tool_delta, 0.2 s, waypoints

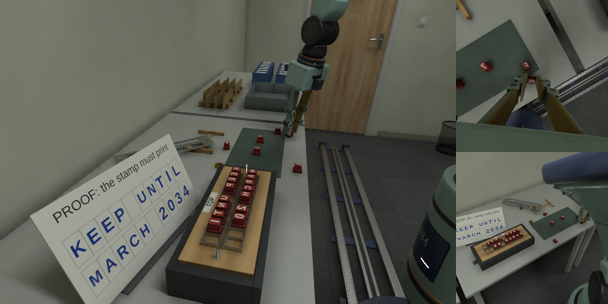R 245 373 1000, -11 98 14, 78 0 63, 27. Base. Camera 413, 1 43 90, 100 -3 0

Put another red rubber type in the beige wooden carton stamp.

R500500500500500500485 B500500500
